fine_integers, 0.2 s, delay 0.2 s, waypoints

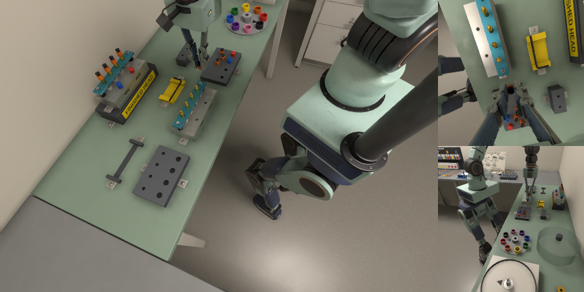R 390 185 977, 0 0 -100, 91 42 0, 14. Camera -26 465 1430, 35 -27 -90, -68 -73 -5
39038,18518,97686,16965,26424,17,1364

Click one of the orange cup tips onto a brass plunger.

34069,27585,97517,16977,26402,75,27
